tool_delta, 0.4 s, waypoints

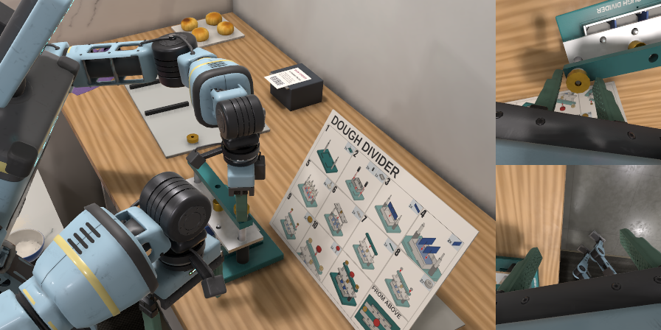R -97 731 593, 0 100 0, -65 0 -76, 110. L -20 803 909, 0 100 0, -2 0 100, 43. Base. Camera 1789, -1 61 79, 100 1 0

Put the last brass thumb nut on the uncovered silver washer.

R500500500 L502506438500500497500 B500500500
